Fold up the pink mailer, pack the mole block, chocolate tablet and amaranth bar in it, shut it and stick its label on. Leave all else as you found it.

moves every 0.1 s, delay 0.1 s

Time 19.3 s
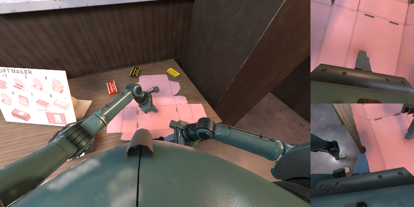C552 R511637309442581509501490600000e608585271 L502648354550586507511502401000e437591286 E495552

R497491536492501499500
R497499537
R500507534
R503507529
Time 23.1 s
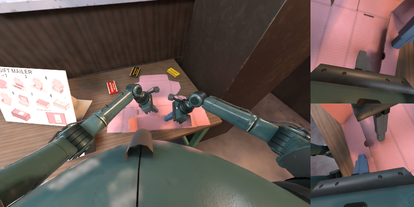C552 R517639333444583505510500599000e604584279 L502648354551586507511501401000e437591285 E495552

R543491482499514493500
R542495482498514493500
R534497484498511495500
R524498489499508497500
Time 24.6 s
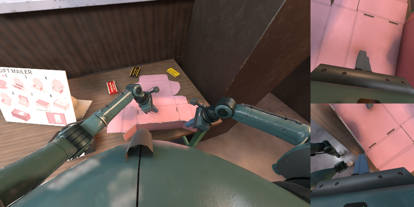C552 R538635323457589516535500594000e619574267 L502648354551586507511501401000e437591285 E495552

R516506497499502499540
R530510495499503497540
R532509503499503497540
R521505514500502498540
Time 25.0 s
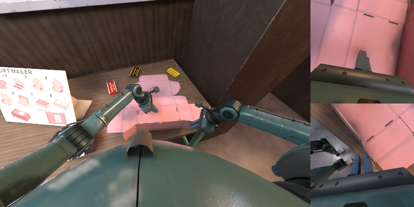C552 R547637323460590516537500593019e622570264 L502648354551586507511501401000e437591285 E495552

R503502524500502499540
R485501529500501500536
R471501524
R465501514500500500516
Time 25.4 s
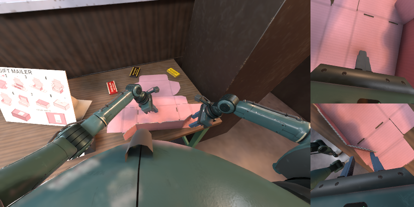C552 R543637333461590517539500592055e616575270 L502648354551586507511501401000e437591285 E495552

R461502502
R461501494500500500472
R461500490
R463502491499499501472
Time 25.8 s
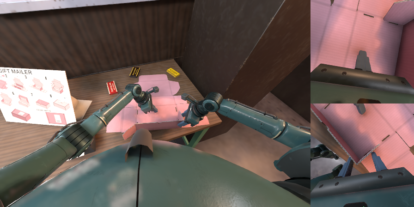C552 R529637331462591517539499592045e608582275 L501648354550586507512502401000e436591286 E495552

R472503492
R480502492
R488502496
hold
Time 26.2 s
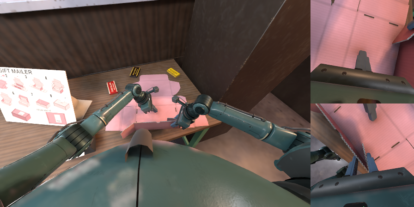C552 R522637328462591516539500592027e605585277 L501648354550586507512501401000e437591285 E495552

R498502499
R498501499500500501500
R499501500
R500500500500500501505
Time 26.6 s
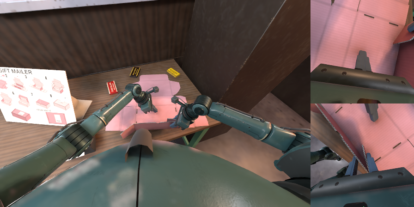C552 R521638328461591516539500592027e605585276 L501648354550586507512501401000e437591285 E495552

R500496501
R500490501
R500479501 L503509496
R502470502 L502506496
